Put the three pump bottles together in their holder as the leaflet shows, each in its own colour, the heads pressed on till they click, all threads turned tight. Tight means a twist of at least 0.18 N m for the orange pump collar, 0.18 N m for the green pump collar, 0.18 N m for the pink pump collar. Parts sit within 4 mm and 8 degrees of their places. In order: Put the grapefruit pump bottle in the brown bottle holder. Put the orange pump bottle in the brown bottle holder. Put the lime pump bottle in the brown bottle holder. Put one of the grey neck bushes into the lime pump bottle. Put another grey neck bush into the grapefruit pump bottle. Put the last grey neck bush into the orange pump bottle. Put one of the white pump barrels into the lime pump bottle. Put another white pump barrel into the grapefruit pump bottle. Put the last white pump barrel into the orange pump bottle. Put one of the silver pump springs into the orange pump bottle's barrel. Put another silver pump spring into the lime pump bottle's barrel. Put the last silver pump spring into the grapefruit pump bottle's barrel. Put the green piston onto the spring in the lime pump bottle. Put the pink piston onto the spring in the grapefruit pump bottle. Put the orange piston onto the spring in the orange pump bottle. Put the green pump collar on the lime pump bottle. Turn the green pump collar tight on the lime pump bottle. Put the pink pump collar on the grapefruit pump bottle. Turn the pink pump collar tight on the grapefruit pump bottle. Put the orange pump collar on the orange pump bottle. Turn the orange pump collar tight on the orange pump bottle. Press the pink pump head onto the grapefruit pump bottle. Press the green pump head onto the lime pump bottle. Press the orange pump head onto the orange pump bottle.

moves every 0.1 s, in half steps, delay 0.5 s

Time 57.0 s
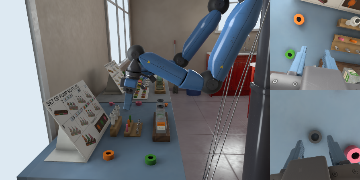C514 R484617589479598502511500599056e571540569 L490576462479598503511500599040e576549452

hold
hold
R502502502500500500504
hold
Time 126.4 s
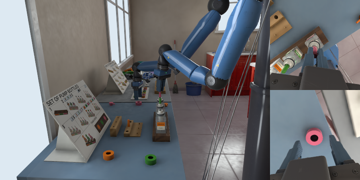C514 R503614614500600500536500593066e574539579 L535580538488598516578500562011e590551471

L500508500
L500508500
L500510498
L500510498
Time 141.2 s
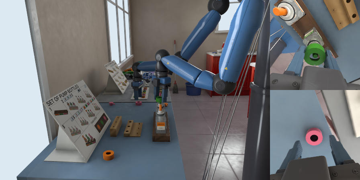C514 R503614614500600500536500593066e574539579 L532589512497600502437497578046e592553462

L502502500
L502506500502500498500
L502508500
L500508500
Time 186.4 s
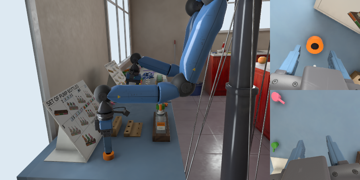C514 R489593581481597518598518509052e578555561 L468613444500600501485499599066e548550450

R427536571524458498500
R444526552518470499500
R463516533512480500500
R482508515
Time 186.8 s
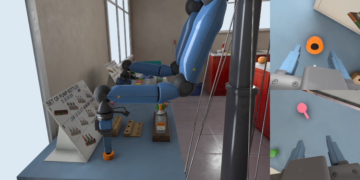C514 R468604601472593525585512551052e560550567 L468613444500600501485499599066e548550450

R497500505502498500500
hold
hold
L500510500
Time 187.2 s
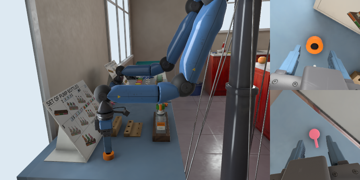C514 R453611615465589530568502573052e548544573 L468613444500600501485499599066e548550450

L500522500
L500534498
L498544498498500500465
L500538500
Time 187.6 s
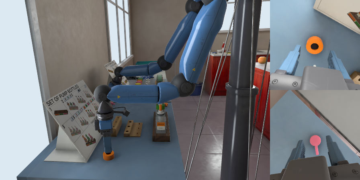C514 R452611616465588531566500575052e547544573 L468613444500600501485499599066e548550450

L500524500
L500512500
hold
L502500500
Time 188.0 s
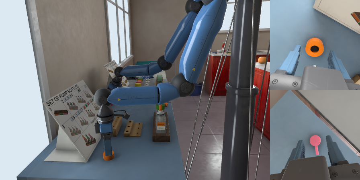C514 R452612616465588531566500575052e547544573 L468619444500600500485500599066e547550450

hold
hold
hold
L509490505500498500500
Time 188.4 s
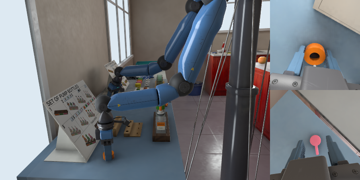C514 R452611616465588531566500575052e547544573 L468624444500600500485500599046e546550450

L520478513500494500500
L539460528500490500500
L557446539500486500500
L571436547500484500500
L578434552502482500500
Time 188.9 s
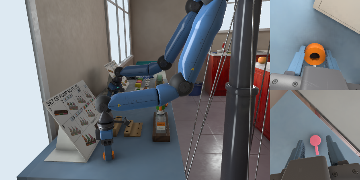C514 R452612616465588531566500575052e547544573 L469623444500600500484500599046e547550450

L578434554502480500500
L576434552502480498500
L578432552502482502500
L578434554503482506500
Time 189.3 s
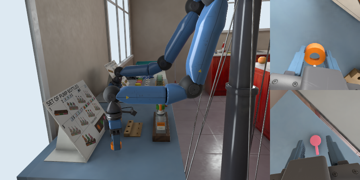C514 R452612616465588531566500575052e547544573 L480612452499600499475500597046e561554452

L578434554506482513500
L578434552511482518500
L578436552515480520500
L578440552517482519500
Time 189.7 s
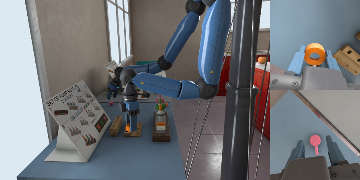C514 R452611616465588531566500575052e547544573 L495599462499600500462499593046e572555453

L573460549516484512500
L562486542514486502500
L542516532505490491500
L523542518495494483500
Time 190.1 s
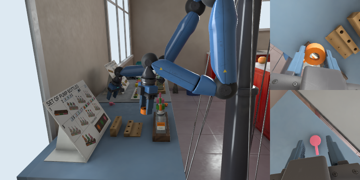C514 R452612616465588531566500575052e547544573 L514583475485599506449487585046e594554447

L508554511488496478500
L501552504486498478500
L500538502489500482500
L500524500491500485500
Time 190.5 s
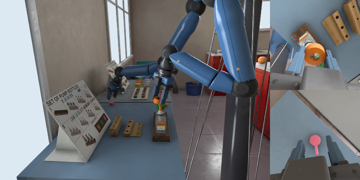C514 R452611616465588531566500575052e547544573 L528579484481597511441479578046e602551437

hold
L502502500
hold
hold
